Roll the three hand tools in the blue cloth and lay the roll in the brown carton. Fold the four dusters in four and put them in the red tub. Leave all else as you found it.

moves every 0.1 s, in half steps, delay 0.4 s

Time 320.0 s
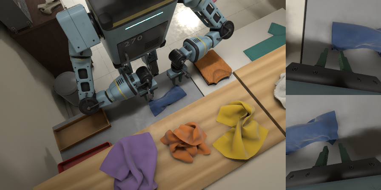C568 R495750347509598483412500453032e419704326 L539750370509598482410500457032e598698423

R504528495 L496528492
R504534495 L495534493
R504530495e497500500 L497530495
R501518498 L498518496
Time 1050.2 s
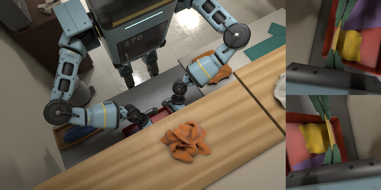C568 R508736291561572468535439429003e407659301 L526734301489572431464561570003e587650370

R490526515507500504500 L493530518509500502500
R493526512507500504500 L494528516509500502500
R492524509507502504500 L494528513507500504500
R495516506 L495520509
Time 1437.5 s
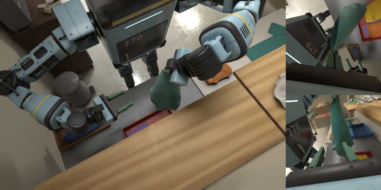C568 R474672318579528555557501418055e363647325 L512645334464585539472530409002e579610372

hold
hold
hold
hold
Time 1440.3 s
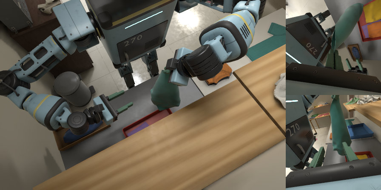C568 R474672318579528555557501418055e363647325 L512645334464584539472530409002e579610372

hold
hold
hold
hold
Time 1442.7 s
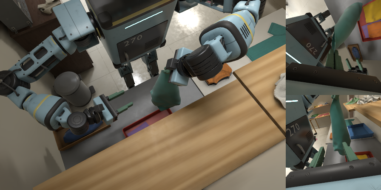C568 R474672318579528555557501418055e363647325 L512645334464584539472530409002e579610372

hold
hold
hold
hold
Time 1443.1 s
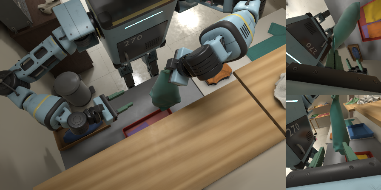C568 R474672318579528555557501418055e363647325 L512645334464584539472530409002e579610372

hold
hold
hold
hold
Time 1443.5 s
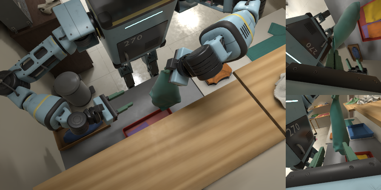C568 R474672318579528555557501418055e363647325 L512645334464584539472530409002e579610372

hold
hold
hold
hold
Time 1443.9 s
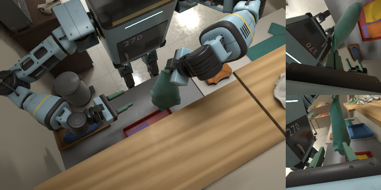C568 R474672318579528555557501418055e363647325 L512645334464584539472530409002e579610372

hold
hold
hold
L502500501496514499500
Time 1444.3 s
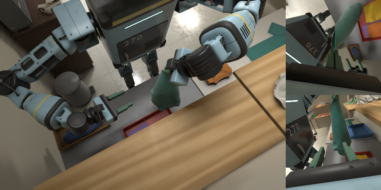C568 R474672318579528555557501418055e363647325 L512645334464584539472530409002e579610372

L503500503490530497500
L502500504490534494500
L502500504490534494500e478488492
L503500503488536495500
L503500503488534495500
L504500501488534495500
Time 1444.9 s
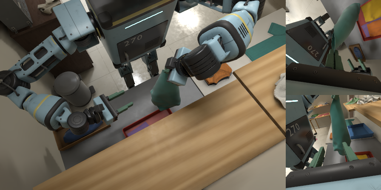C568 R474672318579528555557501418055e363647325 L512645334469586540462527411002e578610371

L504500501488534495500
L504500501490534494500
L503500500488534493500e486484501
L503498500488536495500e487470510
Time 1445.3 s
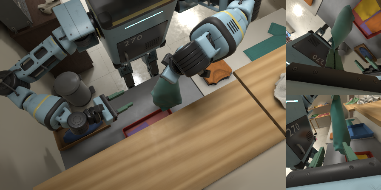C568 R474672318579527555557501418055e363647325 L513645335483591538441522422002e574608370

L503498500488536495500
L503500500490534499500e498488506
L504502498492534504500e501484508
L506500500493536505500e504480514
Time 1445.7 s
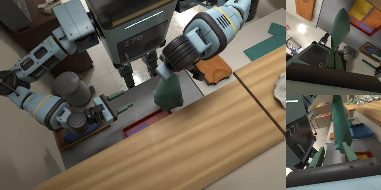C568 R474672318579527555557501418055e363647325 L514645335496594533424518438002e571606369

L506498502493536505500
L506498502492536504500
L509500502492534504500
L509500502493534505500e513500506
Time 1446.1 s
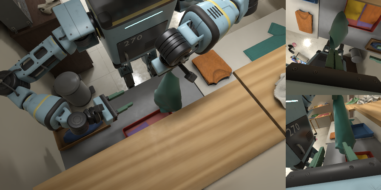C568 R474672318579527555557501418055e363647325 L514645335504597526411515456002e570601371

L506500502495536503500
L506500502495536503500
L507498501493536505500
L506500500493536505500
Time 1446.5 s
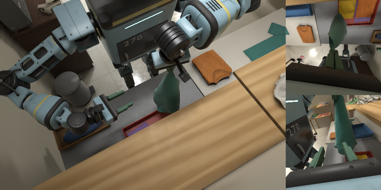C568 R474672318579527555557501418055e363647325 L516645335508598517402510485002e572601373

L504502501492534504500
L503500500492534504500
L501500498495536503500
L501500498497536500500e503500503
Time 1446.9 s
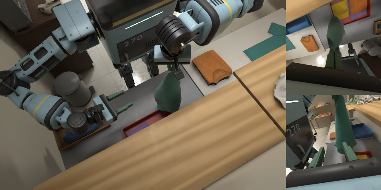C568 R474672318579527555557500418055e363647325 L518644335508599510401507512002e575602374

L501500498498536496500e495486506
L500498500500536494500e491478508
L500500500502536494500
L501500498502536494500
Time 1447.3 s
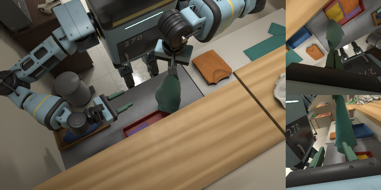C568 R474672318579528555557501418055e363647325 L518645335507600503408506538002e578604375

L501500498500536494500e494498498
L501500498500536494500e494482508
L500500500500536494500e494478510
L500500500501536496500
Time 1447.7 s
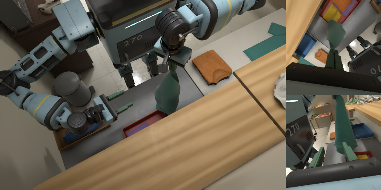C568 R474672318579527555557501418055e363647325 L518645335511599500420509559002e577601375

L501500498501536496500
L501500496501536493500
L500500497501536493500
L498500499501536496500
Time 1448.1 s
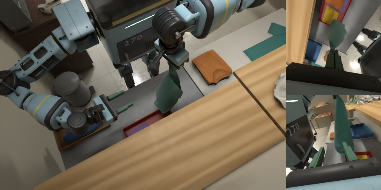C568 R474672318579528555557501418055e363647325 L519645335515599496442512581002e576599376

L501500498500536494500e504502501
L501500498498536493500
L500500497496534492500
L500500497494534492500
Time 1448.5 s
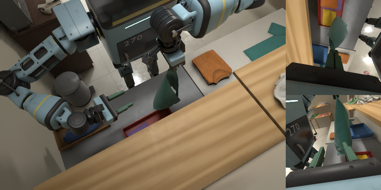C568 R474672318579528555557501418055e363647325 L519645334518598493464513592002e576600376

L500500497492534494500
L500500497491534492500
L500500497492534491500e506494508
L500498497492534491500
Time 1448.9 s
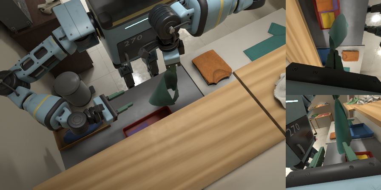C568 R474672318579528555557501418055e363647325 L519645334520597487491515598002e577601376

L498498499491536492500
L497500497491536492500
L498500496492534491500
L498500496492534494500
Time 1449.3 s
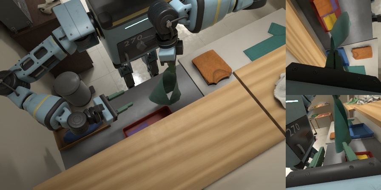C568 R474672318579528555557501418055e363647325 L519645333521594475521521595002e578601377

L497500497491536495500
L498500499493536496500
L498500499494536498500
L498500496494536500500
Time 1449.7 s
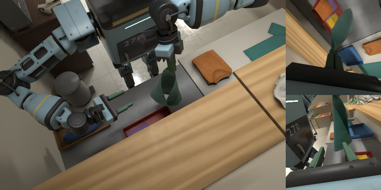C568 R474672318579528555557501418055e363647325 L518645333519591464544525586002e581601378

L498500496493534499500
L498502496493536499500
L498500496493536499500
L500500497496536499500
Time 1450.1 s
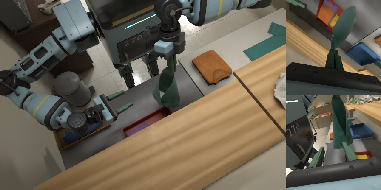C568 R474672318579527555557501418055e363647325 L518645332510588454569527567002e586604380

L500500497496534499500
L500500497496520499500
L501500498497506500500
hold
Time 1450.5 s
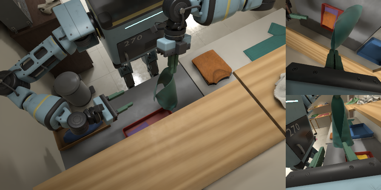C568 R474672318579527555557501418055e363647325 L518645331497586448585530544002e592610382

hold
hold
hold
hold
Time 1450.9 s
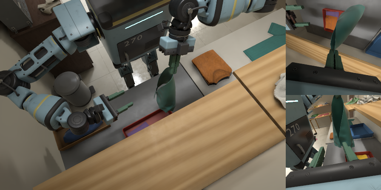C568 R474672318579528555557501418055e363647325 L518645331489584447591530529002e596613384

hold
hold
hold
hold
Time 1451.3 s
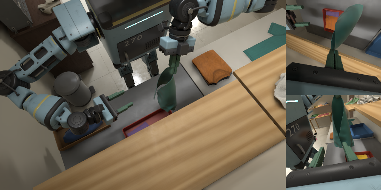C568 R474672318579528555557501418055e363647325 L518645331489584447591530529002e596613384

hold
hold
hold
hold
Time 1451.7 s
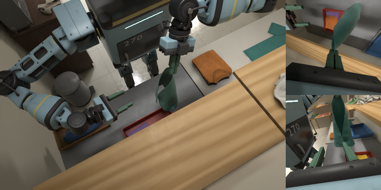C568 R474672318579528555557501418055e363647325 L518645331489584447591530529002e596613384

hold
hold
hold
hold
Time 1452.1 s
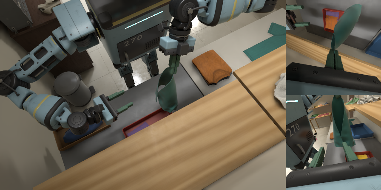C568 R474672318579527555557501418055e363647325 L518645331489584447591530529002e596613384

hold
hold
hold
hold
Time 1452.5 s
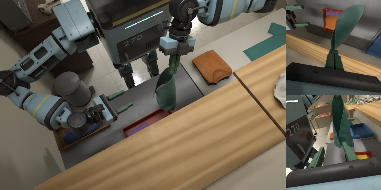C568 R474672318579527555557501418055e363647325 L518645331489584447591530529002e596613384

hold
hold
hold
hold
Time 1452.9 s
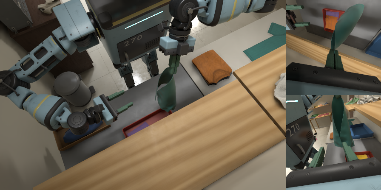C568 R474672318579528555557501418055e363647325 L518645331489584447591530529002e596613384

hold
hold
hold
R520496507501498498495
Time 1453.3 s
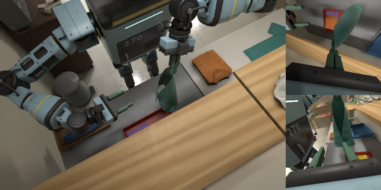C568 R474672318579528555557501418055e363647325 L518645331489584447591530529002e596613384

R539494512e523504475
R548494514500498500495
R547492513500498500500
R547494513501498498495
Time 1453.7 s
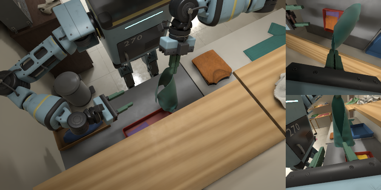C568 R474672318579528555557501418055e363647325 L518645331489584447591530529002e596613384

R547492513501498498500
R547492513500498500494
R544494513500498500500
R526496509
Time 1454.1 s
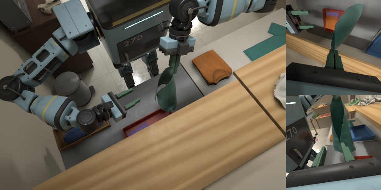C568 R483670321578527557559501419045e369649319 L518645331489584447591530529002e596613384

hold
hold
hold
hold
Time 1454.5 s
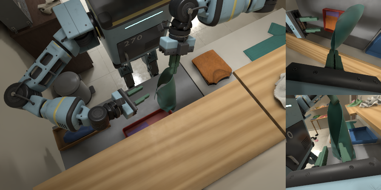C568 R493669324577526558560501420034e377651313 L518645331489584447591530529002e596613384

hold
hold
hold
hold
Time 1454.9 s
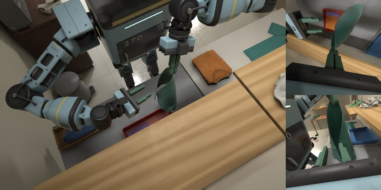C568 R494669324577526558560501420034e377652313 L518645331489584447591530529002e596613384

hold
hold
hold
R506502508497500503500
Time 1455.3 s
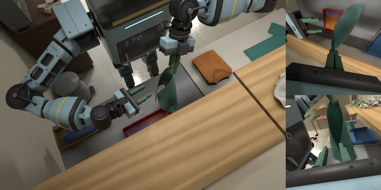C568 R494669324577526558560501420034e377652313 L518645331489584447591530529002e596613384

R514504514494500508500
R517504517492500509500
R517502517492500509500
R517504517495500506500e516486487
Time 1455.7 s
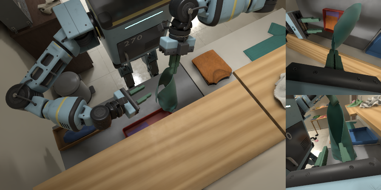C568 R494669324577526558560501420034e377652313 L518645331489584447591530529002e596613384

R517504514496500505500
R517506514
R518508515497500503500
R518510513497500503500
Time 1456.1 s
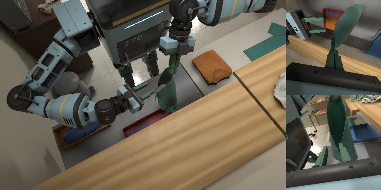C568 R498669328575534557560501420034e380650311 L518645331489584447591530529002e596613384

R518510513497500503500
R519514511497500503500
R517512511497500503500
R510508506
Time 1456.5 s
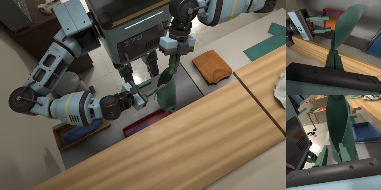C568 R502671332574537556560501420034e384649308 L518645331489584447591530529002e596613384

hold
hold
hold
hold
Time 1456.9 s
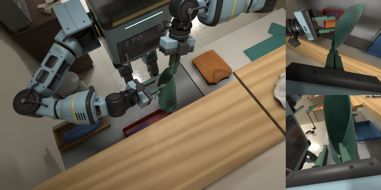C568 R506673334573540556560501420034e388649306 L518645331489584447591530529002e596613384

hold
hold
hold
hold
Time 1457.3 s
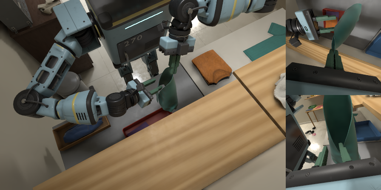C568 R506674334573540555560501420034e388649306 L518645331489584447591530529002e596613384

hold
hold
hold
hold
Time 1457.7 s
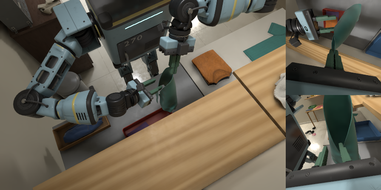C568 R506674334573540555560501420034e388649306 L518645331489584447591530529002e596613384

hold
hold
hold
hold
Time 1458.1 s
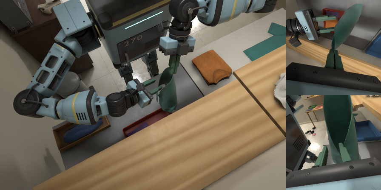C568 R506674334573540555560501420034e388649306 L518645331489584447591530529002e596613384

hold
hold
hold
R500500500500500500495
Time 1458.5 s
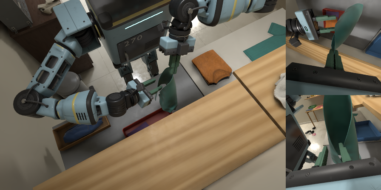C568 R506674334573540555560501420034e388649306 L518645331489584447591530529002e596613384

hold
hold
R500500500500500500495
hold
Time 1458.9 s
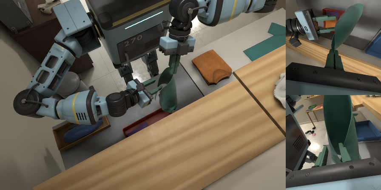C568 R506674334573540555560501420034e388649306 L518645331489584447591530529002e596613384

R500500500500500500495
hold
R500500500500500500494
hold
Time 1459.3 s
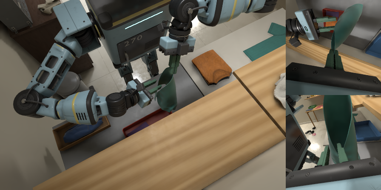C568 R506674334573540555560501420024e388649306 L518645331489584447591530529002e596613384

hold
hold
hold
hold
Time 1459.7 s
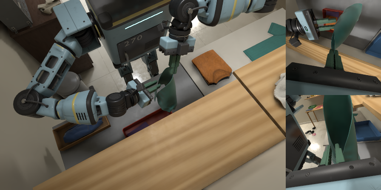C568 R506674334573540555560501420013e388649306 L518645331489584447591530529002e596613384

hold
hold
hold
hold
hold
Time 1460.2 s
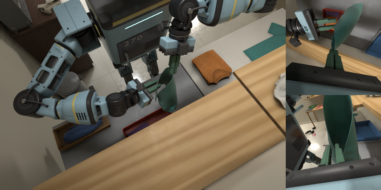C568 R506674334573540555560501420013e388649306 L518645331489584447591530529002e596613384

hold
hold
hold
hold
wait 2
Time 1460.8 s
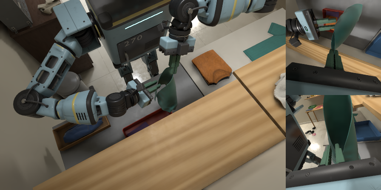C568 R506674334573540555560501420013e388649306 L518645331489584447591530529002e596613384

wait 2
R500500500500500500496
hold
R500500500500500500497
hold
R500500500500500500497
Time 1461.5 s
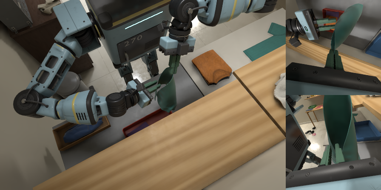C568 R506674334573540555560501420013e388649306 L518645331489584447591530529002e596613384

hold
hold
R500500500500500500504
hold
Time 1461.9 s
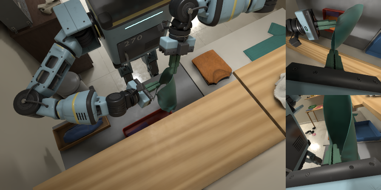C568 R506674334573540555560501420002e388649306 L518645331489584447591530529002e596613384

hold
hold
hold
hold
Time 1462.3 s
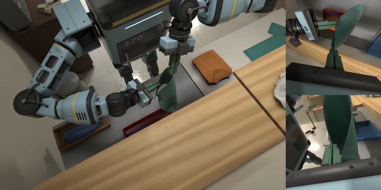C568 R506674334573540555560501420002e388649306 L518645331489584447591530529002e596613384

hold
hold
hold
hold
hold
